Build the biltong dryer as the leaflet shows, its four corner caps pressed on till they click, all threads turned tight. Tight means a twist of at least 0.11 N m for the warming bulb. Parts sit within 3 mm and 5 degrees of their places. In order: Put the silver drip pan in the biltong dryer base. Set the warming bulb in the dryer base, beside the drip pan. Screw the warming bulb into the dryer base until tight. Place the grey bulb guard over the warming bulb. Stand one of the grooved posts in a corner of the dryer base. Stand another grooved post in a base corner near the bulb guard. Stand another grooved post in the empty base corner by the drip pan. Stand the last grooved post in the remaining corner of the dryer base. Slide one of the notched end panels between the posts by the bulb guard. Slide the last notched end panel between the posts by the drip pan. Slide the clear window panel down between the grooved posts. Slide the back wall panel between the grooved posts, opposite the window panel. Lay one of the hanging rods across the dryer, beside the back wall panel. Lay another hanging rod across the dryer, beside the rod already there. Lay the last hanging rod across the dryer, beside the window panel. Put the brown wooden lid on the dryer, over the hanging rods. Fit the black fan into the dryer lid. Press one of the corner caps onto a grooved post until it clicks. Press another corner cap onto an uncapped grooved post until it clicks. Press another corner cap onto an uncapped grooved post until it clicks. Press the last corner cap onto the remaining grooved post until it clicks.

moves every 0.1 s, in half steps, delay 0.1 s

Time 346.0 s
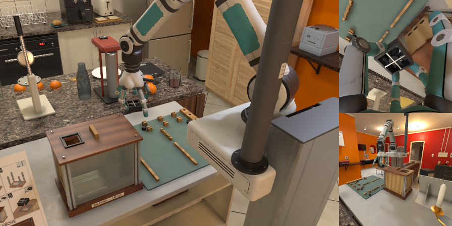C532 R466656519500600500406500467057t500463647i588471645m522529646r479530646l411471645e530525477

R431476422499492501500
R429478424499490501500
R429480424499490501500r502489497
R429482424499492501500
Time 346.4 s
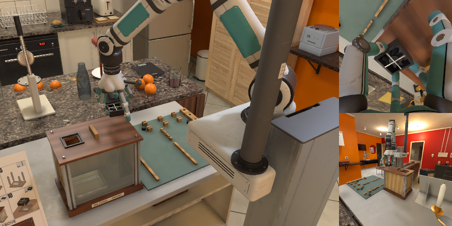C532 R450651502500600501408500461057t500463647i588471645m522529646r479530646l411471645e524526469

R428484422499492501500
R428484422499490501500
R431490425500490500500
R434496428500492500500
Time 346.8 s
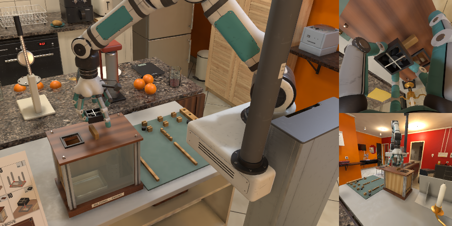C532 R434648486500600500411500455057t500463647i588471645m521529646r479529646l411471645e517530462

R444506438499494501500
R458512455499494501500
R475522472
R487532484500498503500
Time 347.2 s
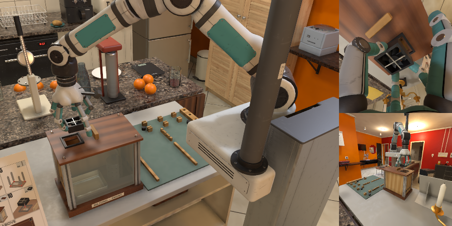C532 R421650472501600500414501450057t500463647i588471645m521529646r479529646l411471645e509537457

R496528493500498503500
R500512497
hold
hold
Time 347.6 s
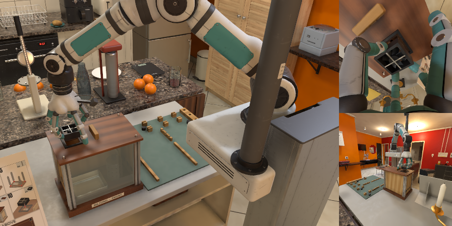C532 R418655470500600500414500449057t500463647i588471645m521529646r479529646l411471645e506541457

hold
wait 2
R507496501
hold
hold
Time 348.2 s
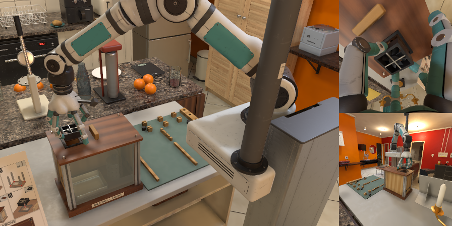C532 R418655471500600500414500449057t500463647i588471645m521529646r479529646l411471645e506541457

hold
R501500499m498488497r501488497
R503504500
R504506499
R504508499
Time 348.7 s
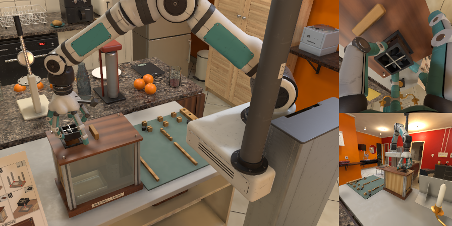C532 R418656471500600500414500449057t500463647i588471645m521529646r478529646l411471645e506541457

R504508499
R503508500
R503508500
R503510500
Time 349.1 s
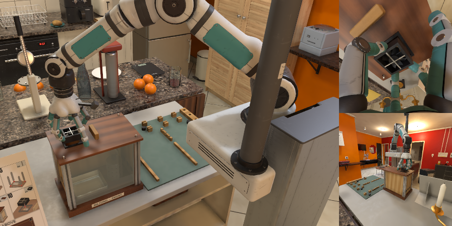C532 R418658470500600500414500449057t500462647i588471645m521529646r478529646l411471645e505542457

R503508500
R504506499
R504506499
R504508499
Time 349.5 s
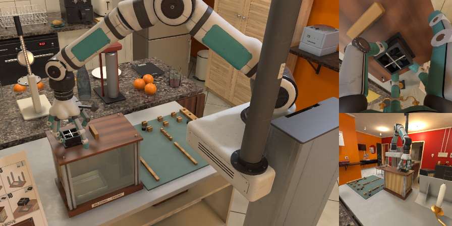C532 R418660471500600500414500449057t500462647i588471645m521529646r478529646l411471645e504543457

R503508500
R503506500
R503504500
hold
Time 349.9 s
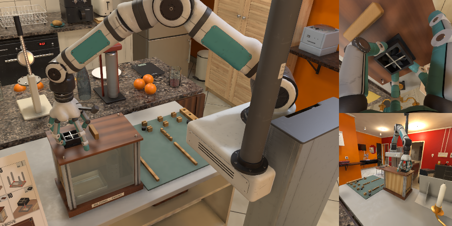C532 R418662471500600500414500449057t500463647i588471645m521529646r478529646l411471645e504544457

hold
R503498500
hold
hold
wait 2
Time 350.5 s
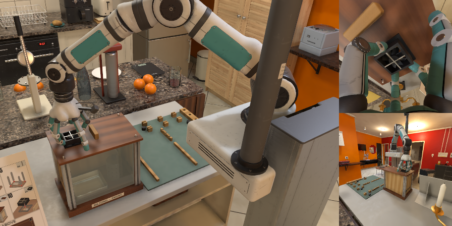C532 R418662471500600500414500449057t500462647i588471645m521529646r478529646l411471645e504544457

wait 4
Rt500510497m499493498r501493498
R504502499t500502500m500498500r500498500
R504504499t500499500m500501500r499500500
Rm501501500r499501500
Rt500500499
Rt500499500m501501500r499501500
Rt500497500i502499499m503504500r497503500l498499499
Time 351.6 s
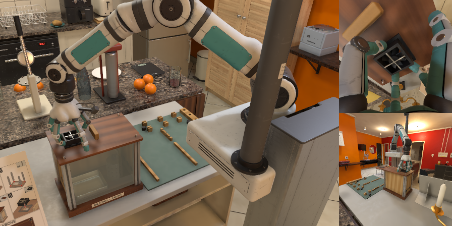C532 R418663470500600500414500449061t500460647i588471645m522530646r478530646l411471645e504544457

Rt500495500i511497494m505506500r495506500l489496494
Rt500496500i513496493m506507501r495506501l484495491
Rt500498500i517495490m505507501r495506501l485495490
Ri514495490m501502501r499502501l488496491
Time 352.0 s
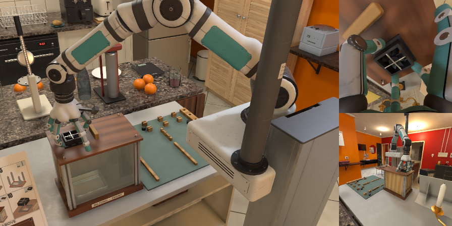C532 R418663471500600500414500449073t500456647i599468640m526536646r474535646l399467639e504544457

Ri510497492m499499500r501500500l491497493
Ri505498495
Rr501499500l497499497
Rt500501500
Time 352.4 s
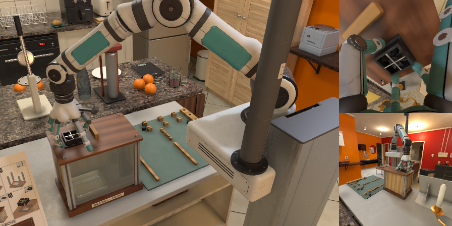C532 R418663470500600500414500449074t500455647i609465633m526536647r474537647l389464631e504544457

Rl497499497
R503490500
R504468501
R508444506t500503500i504499496m498498500r502497500l498499498
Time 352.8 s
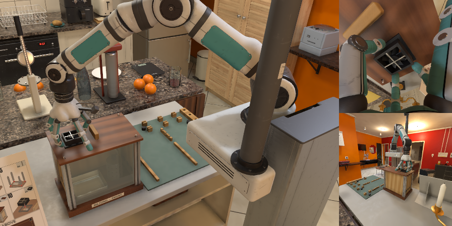C532 R418662471500600500414500449073t500456647i609465633m526536647r474536647l389464631e504544457

R521432516t500506500m496495500r504495500
R531432531t500509500m495492500r505492500
R540444554500502500500t500511500m494491500r506491500
R545460574t500511500m493491500r507490500
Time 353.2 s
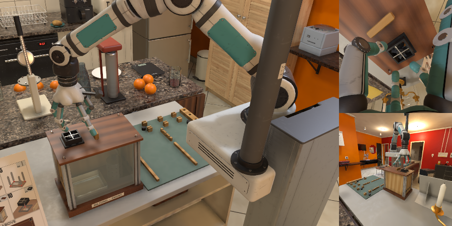C532 R422648476499600500414499449059t500464647i609465633m522531647r478530647l388464630e510536458

R548480588499502499500t500511500m493491500r507490500
R547498595t500506500m493491500r504495500
R544514598501502499500t500505500m497495500r504495500
R541522598t500502499m499498499r502498499
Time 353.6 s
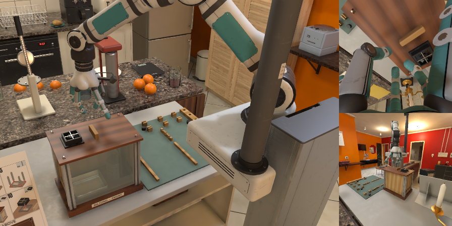C532 R432645495500600499413499450035t500475647i609465633m515520647r485521647l388463630e516532465

R537530596501502499500t500506498i503499497m498497498r504495498l500501500
R535534595500504500500t500501499i504499496m499499499r501499499l499500499
R535540595t500504499i503499497m497496499r502497499l500500499
R534542593501502501500t500506497i500500499m496494497r504495497l502500501
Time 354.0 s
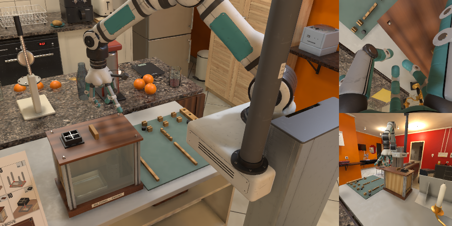C532 R439653516500600499412500452027t500479646i609465633m513518646r487518646l390464632e517535475

R534546591t500508496i497501503m495493496r505493496l505501504
R535548589503502500500t500496502i502499498m502502502r499502502l498499498
R538552586i504498496r497504503l491497492
R538554584501504501500i505498495
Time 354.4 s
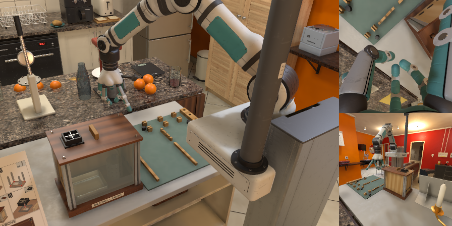C532 R446663536500600500412500453020t500482645i607465634m511514645r490514645l395466636e516543486

R539558582t500498501i505499495m501502501l493498494
R541560581l498500498
R542564576500502500500
R544566572
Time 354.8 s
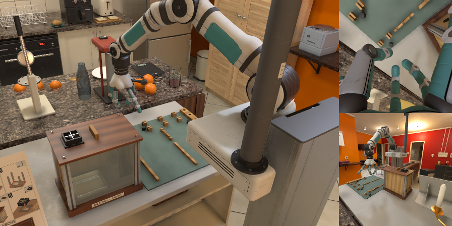C532 R454677554500600499411500454027t500478647i612464629m513517647r488517647l387463629e517553497

R545568568503502500500
R545570565
R547574561501504501500
R548576557
